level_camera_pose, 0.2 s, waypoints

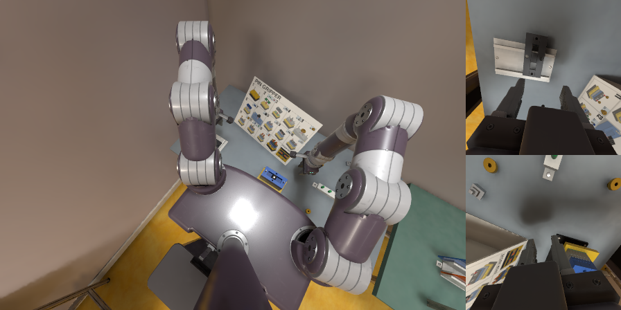R 340 795 249, 0 100 0, -12 0 -99, 29. L -91 772 472, 0 100 1, 58 -1 81, 65. Base. Camera 920, 0 92 38, 100 0 0
R585699312500600500488500401029 L477693368500600501558499581065 B500500500

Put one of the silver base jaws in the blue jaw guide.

R600704322500600500512500401029
